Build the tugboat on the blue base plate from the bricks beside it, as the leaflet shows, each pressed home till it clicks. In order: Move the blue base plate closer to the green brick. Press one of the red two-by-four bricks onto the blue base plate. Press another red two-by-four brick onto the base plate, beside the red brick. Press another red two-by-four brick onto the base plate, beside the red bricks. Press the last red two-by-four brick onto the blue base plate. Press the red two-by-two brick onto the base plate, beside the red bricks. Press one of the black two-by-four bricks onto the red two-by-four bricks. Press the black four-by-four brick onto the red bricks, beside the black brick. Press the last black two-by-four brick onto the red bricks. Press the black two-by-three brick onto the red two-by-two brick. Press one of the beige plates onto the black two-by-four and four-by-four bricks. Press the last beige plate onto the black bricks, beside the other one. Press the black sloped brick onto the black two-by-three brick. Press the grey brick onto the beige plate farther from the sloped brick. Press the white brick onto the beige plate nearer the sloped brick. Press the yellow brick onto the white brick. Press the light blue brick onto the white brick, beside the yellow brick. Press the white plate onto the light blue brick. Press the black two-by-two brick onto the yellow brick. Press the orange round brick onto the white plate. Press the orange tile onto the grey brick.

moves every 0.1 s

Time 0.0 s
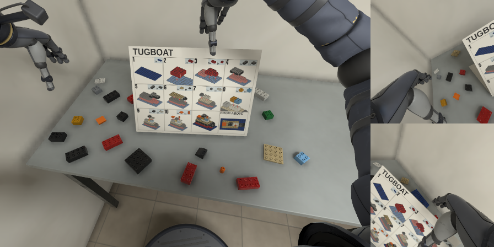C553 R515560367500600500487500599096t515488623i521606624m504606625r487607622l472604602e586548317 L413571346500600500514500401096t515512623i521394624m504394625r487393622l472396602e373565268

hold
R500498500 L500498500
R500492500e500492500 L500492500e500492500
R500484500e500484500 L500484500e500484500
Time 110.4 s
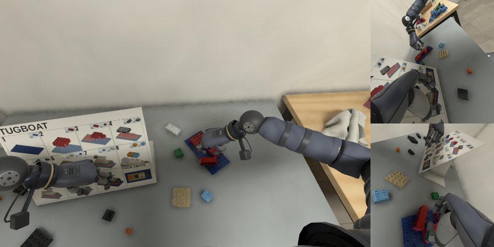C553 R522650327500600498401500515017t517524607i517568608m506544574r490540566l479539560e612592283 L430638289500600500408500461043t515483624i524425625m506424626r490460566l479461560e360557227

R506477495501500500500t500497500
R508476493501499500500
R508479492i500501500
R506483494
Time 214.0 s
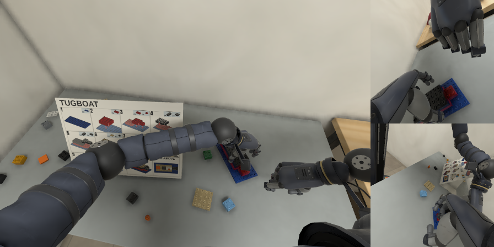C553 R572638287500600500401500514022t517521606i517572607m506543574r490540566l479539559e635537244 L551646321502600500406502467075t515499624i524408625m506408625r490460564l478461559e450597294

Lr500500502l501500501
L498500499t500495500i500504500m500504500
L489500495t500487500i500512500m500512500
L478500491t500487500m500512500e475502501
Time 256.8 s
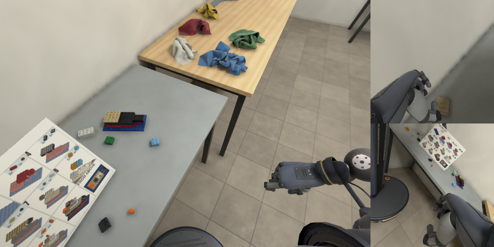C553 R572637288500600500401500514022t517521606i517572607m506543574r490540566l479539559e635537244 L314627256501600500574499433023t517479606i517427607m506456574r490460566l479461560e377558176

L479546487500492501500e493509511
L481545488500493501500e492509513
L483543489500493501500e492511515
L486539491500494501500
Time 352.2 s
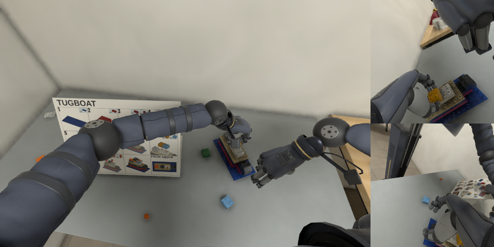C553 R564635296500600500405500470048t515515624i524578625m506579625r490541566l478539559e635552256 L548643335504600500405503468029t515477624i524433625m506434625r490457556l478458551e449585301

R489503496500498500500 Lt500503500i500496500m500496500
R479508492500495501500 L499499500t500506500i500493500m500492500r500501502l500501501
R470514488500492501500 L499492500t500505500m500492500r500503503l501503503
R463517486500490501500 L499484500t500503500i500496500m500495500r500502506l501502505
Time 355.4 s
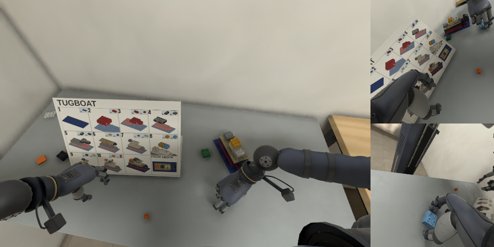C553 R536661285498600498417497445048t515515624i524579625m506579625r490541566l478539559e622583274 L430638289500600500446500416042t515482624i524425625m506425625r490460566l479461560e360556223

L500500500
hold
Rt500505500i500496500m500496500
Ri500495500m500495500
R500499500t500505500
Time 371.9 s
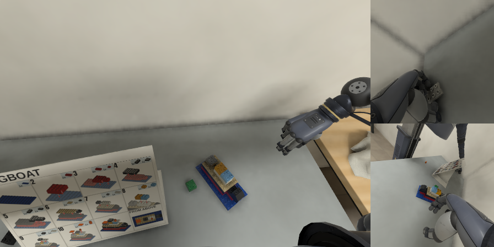C553 R585623317500600500405500467043t515518625i524575625m506576626r490540566l479539559e635554259 L306666303489599494545500411026t516481607i517425607m506456574r490460566l478461560e364575234

L500500499
hold
Lt501496500i500504501
Lt501495500
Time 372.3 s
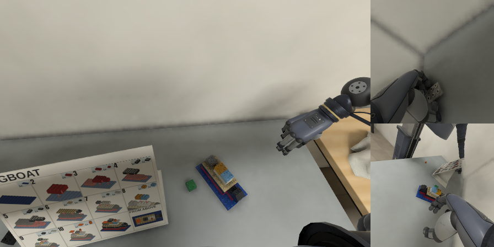C553 R585623317500600500405500467043t515518625i524575625m506576626r490540566l479539559e635554259 L306666303489599494545500411023t516480607i517427607m506456574r490460566l478461560e364575234

Li500505501
Li500505500
Li501505500
Lt500498500i501505500
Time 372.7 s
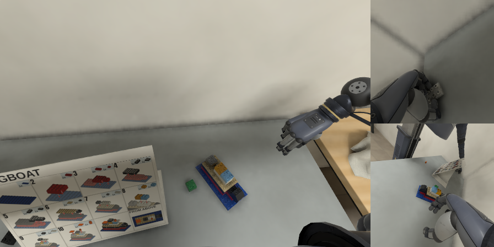C553 R585623317500600500405500467043t515518625i524575625m506576626r490540566l479539559e635554259 L306666303489599494545500411017t517476607i517432608m506456574r490460566l478461560e364575234

Lt500497500i500501500
Lt500496498i501505498m500500499r500500499l500500499
Lt501491496i502510495m500500497r500500497l501500497
Lt502486494i503515492
Lt501486495i502514493m500500497r500500497
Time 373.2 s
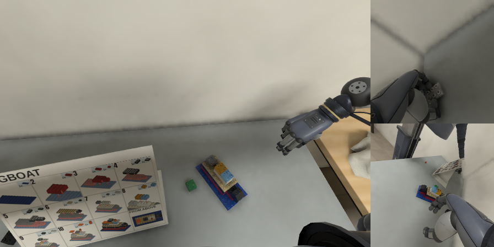C553 R585623317500600500405500467043t515518625i524575625m506576626r490540566l479539559e635554259 L306666303489599494545500411016t517475606i518433608m506456572r490460564l479461557e364575234

Lt501484494i502516493m500500497r500500497l501500498
Lm500500497r500500497l500500498
Lm500500497r500500497l500500498
Lm500500497r500500497l500500498
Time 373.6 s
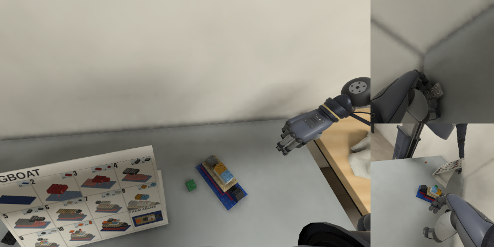C553 R585623317500600500405500467043t515518625i524575625m506576626r490540566l479539559e635554259 L305666303489599494545500411015t517475607i517433608m506456568r490460561l479461555e364575234

L500500500
L500493500i503516492m500500497r500499497l500499498
L501485500500501500500
L506478499501504499500m500500497l500499498
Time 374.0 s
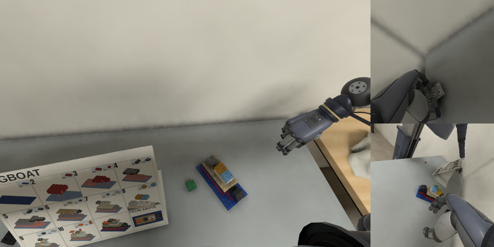C553 R585623317500600500405500467043t515518625i524575625m506576626r490540566l479539559e635553259 L306663303489599494544499410015t517475607i517433608m506456565r490459558l479460553e363572232

L512473497501508497500
L521473494501512496500m500499498r499499499l500499499
L529476494502515495500
L533480494502516494500
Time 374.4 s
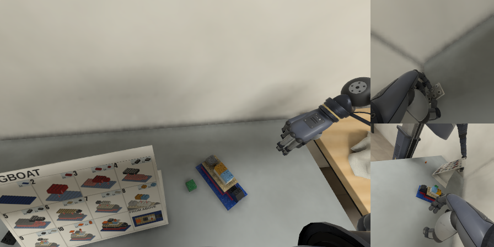C553 R585623317500600500405500467043t515518625i524575625m506576626r490540566l479539559e635554259 L315652301493600497528499404016t517475607i517433608m506455563r490458557l478459551e361561224

L532484494502514495500r500498499
L527488495501511496500
L520492496500507496500
L511496498500504498500
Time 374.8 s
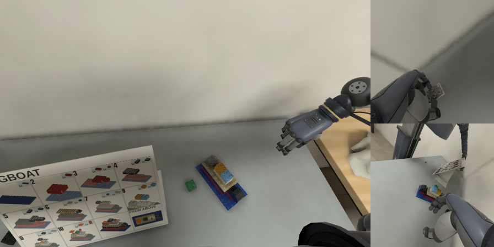C553 R585623317500600500405500467043t515518625i524575625m506576626r490540566l479539559e635554259 L327647299499600499512500401016t517475607i517433608m506455563r490457556l478459551e360553219

hold
L500500500500500499500
L500500500
hold
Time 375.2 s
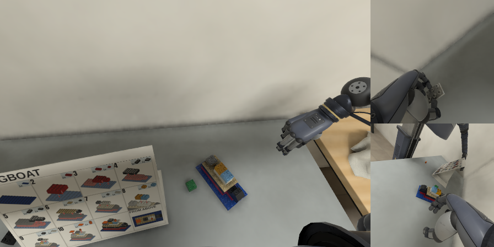C553 R585623317500600500405500467043t515518625i524575625m506576626r490540566l479539559e635554259 L328646299500600500511500401016t517475607i517433608m506455563r490457556l478459551e360552219

hold
hold
B497500502
B488500508
B475500517
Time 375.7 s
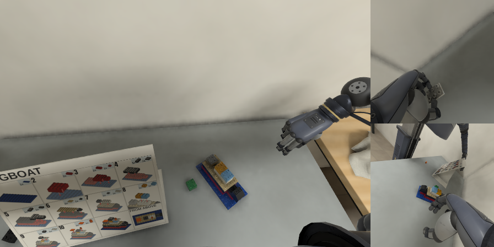C553 R585623317500600500405500467043t515518625i524575625m506576626r490540566l479539559e635553257 L328647298500600499511499401016t517475607i517433608m506455563r490457556l478459551e360552217

B462499526
L500498495 B452499534
R499498497 L499498495 B445498538
L500499498 B441498541
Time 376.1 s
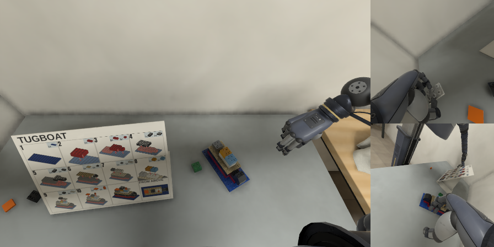C553 R585622317500600500405500467043t515518625i524575625m506576626r490540566l479539559e635554259 L328646298500600500511500401016t517475607i517433608m506455563r490457556l478459551e360552219

B439498542
B440498540
B445498538
B452498533
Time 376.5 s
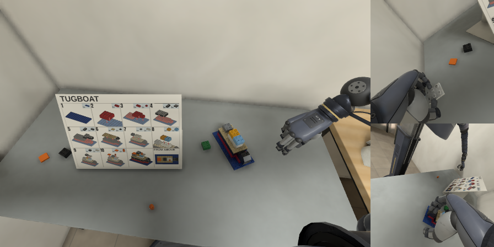C553 R584622318500600500405500467043t515518625i524575625m506576626r490540566l479539559e635554260 L328646299500600500511500401016t517475607i517433608m506455563r490457556l478459551e360552219

B462499526
B473499517
R502502503 L501501504 B486499508
B497500496
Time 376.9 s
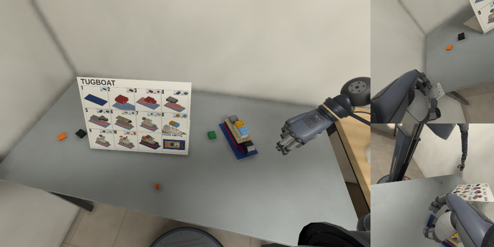C553 R585622318500600501405500467043t515518625i524575625m506576626r490540566l479539559e635554260 L328646299500600500511500401016t517475607i517433608m506455563r490457556l478459551e360552220

R500501502 B501500480
B501500464
R502500499 L501499501 B500500450
L502498500 B500500440
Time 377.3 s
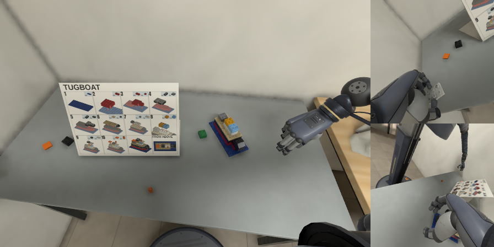C553 R585622317500600500405500467043t515518625i524575625m506576626r490540566l479539559e635553258 L328647299500600500511500401016t517475607i517433608m506455563r490457556l478459551e361553219

B500500437
B500500440
B500500449
B500500463
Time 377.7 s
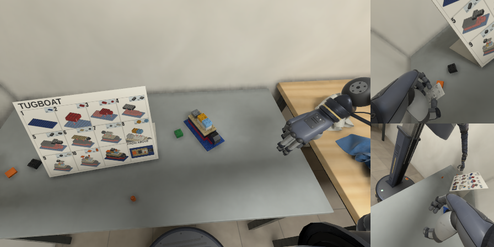C553 R585623317500600500405500467043t515518625i524575625m506576626r490540566l479539559e635553258 L328646299500600499511499401016t517475607i517433608m506455563r490457556l478459551e360553219

B500500480
L499500499
R498500500 L498500498
hold
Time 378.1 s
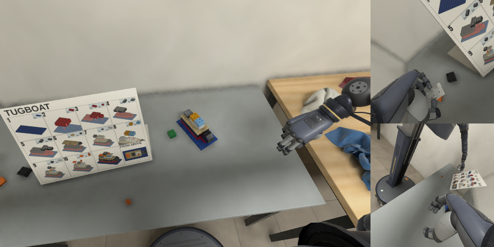C553 R585623317500600500405500467043t515518625i524575625m506576626r490540566l479539559e635553259 L328646299500600499511499401016t517475607i517433608m506455563r490457556l478459551e360552219

hold
hold
L500488500500502500500
L500476500500504500500
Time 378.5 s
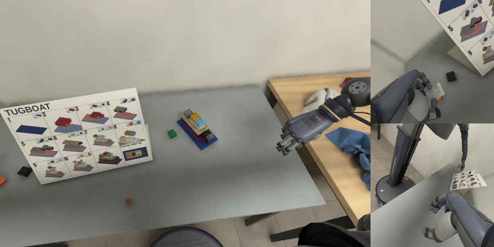C553 R585623317500600500405500467043t515518625i524575625m506576626r490540566l479539559e635553259 L328644298500600499509499400016t517475607i517433608m506455563r490457556l478459551e360551218

L500465500500505500500
L501458500500507500500
L500452500500509500500
L501449500500510500500
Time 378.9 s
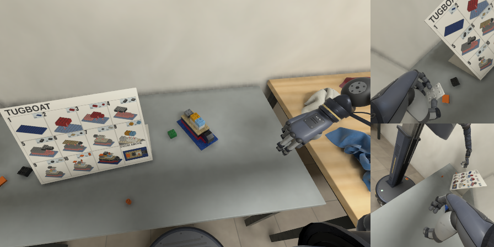C553 R585623317500600500405500467043t515518625i524575625m506576626r490540566l479539559e635553259 L328626299500600500499500400016t517475607i517433608m506455563r490457556l478459551e361542215

L503449500500511500500
L506448502500511500500
L512450504500512500500
L519453506500512500500
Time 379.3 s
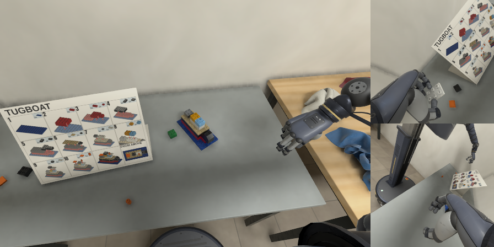C553 R585623317500600500405500467043t515518625i524575625m506576626r490540566l479539559e635553259 L331604299499600500482500402016t517475607i517433608m506455563r490457556l478459551e363535211

L527458509500512500500
L534464512500512500500e502492499
L540473514500513500500e501494502
L544480515500513500500
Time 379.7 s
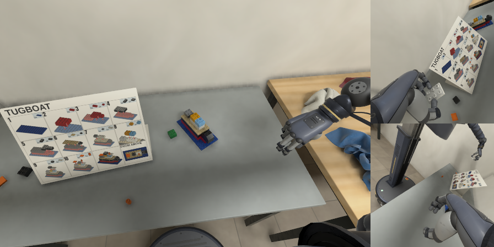C553 R585623317500600500405500467043t515518625i524575625m506576626r490540566l479539559e635553259 L345588304498600500463499407016t517475607i517433608m506455563r490457556l478459551e364531210

L547487516500513499500
L549493516500513499500
L550497517500512500500
L550500517500512500500
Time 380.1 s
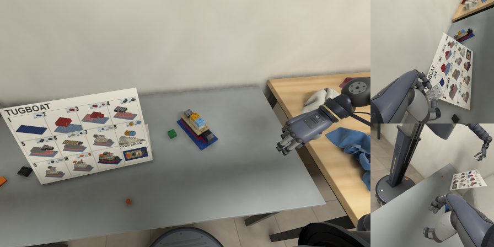C553 R585623317500600500405500467043t515518625i524575625m506576626r490540566l479539559e635553259 L367584312498600500446499416016t517475607i517433608m506455563r490457556l478459551e362537215

L546501515500512499500
L543501514500510499500e498570533
L543500516501510500500
L548500517501511501500
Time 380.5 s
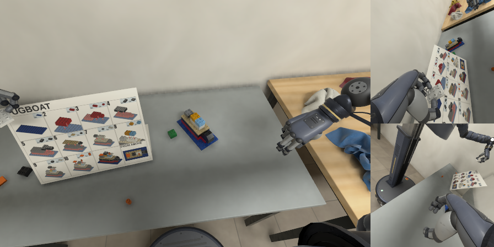C553 R585622317500600500405500467043t515518625i524575625m506576626r490540566l479539559e635553259 L387584318498600501432500426016t517475607i517433608m506455563r490457556l478459551e361563229

L551502517500511500500
L551504517500510500500
L549507516500509500500
L548509516500509500500
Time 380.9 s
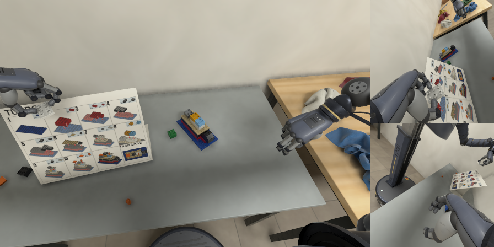C553 R585623317500600500405500467043t515518625i524575625m506576626r490540566l479539559e634553259 L409586326498600502422499438016t517475607i517433608m506455563r490457556l478459551e366574247

L548510516500506500500
L548511516
L548513516501500499500
L547516515501500499500
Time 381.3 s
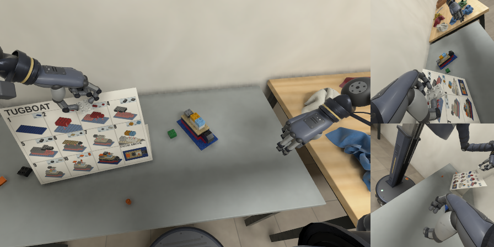C553 R585623317500600500405500467043t515518625i524575625m506576626r490540566l479539559e635553259 L431591333498600502419499442016t517475607i517433608m506455563r490457556l478459551e375581262

L546518515
L546519515
L545520515
L545522515
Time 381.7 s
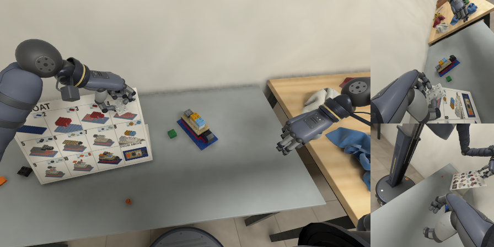C553 R585623317500600500405500467043t515518625i524575625m506576626r490540566l479539559e635553259 L451599340498600502419499442016t517475607i517433608m506455563r490457556l478459551e386587274

L545523515
L544523515
L544522514
L544523515
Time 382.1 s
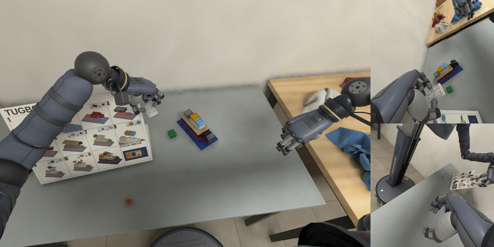C553 R585623317500600500405500467043t515518625i524575625m506576626r490540566l479539559e635553259 L471610347498600502419499442016t517475607i517433608m506455563r490457556l478459551e400593283

L544523515
L544523514
L544523515
L543523515
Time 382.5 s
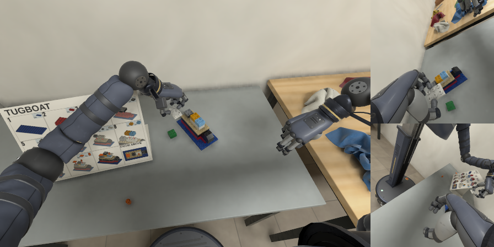C553 R585623317500600500405500467043t515518625i524575625m506576626r490540566l479539559e635553259 L491620353498600501418499442016t517475607i517433608m506455563r490457556l478459551e416596289

L541523514
L539523513
L533523511
L526523509
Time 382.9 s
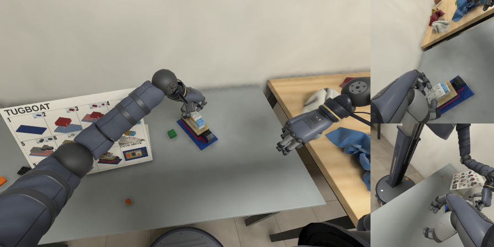C553 R585623317500600500405500467043t515518625i524575625m506576626r490540566l479539559e634553259 L508630359498600501418499442016t517475607i517433608m506455563r490457556l478459551e431597293

L518522507
L511521504
L505518502
L502514501
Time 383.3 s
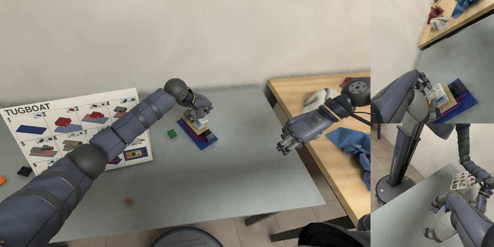C553 R585623317500600500405500467043t515518625i524575625m506576626r490540566l479539559e635553259 L514639361498600502419499442016t517475607i517433608m506455563r490457556l478459551e438599293

L500508500
hold
L499501500
hold
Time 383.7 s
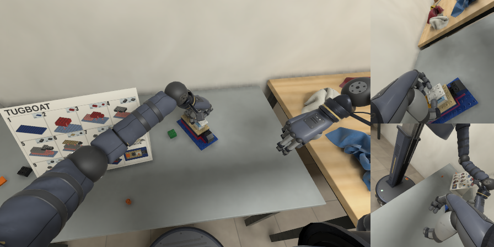C553 R585623317500600500405500467043t515518625i524575625m506576626r490540566l479539559e635553259 L514642361498600502419500442016t517475607i517433608m506455563r490457556l478459551e438600292

hold
L500501500498500500500
L500502500496500500500
L500501500496500500500
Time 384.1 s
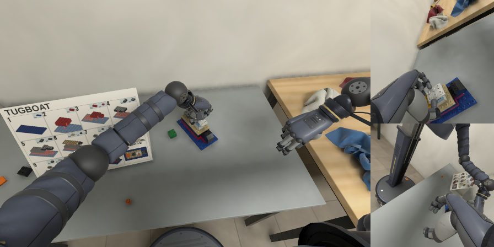C553 R585623317500600500405500467043t515518625i524575625m506576626r490540566l479539559e635553259 L514642361498600499419498442016t517475607i517433608m506455563r490457556l478459551e439599293

L499501500
L500501500
L500502500
L500502500
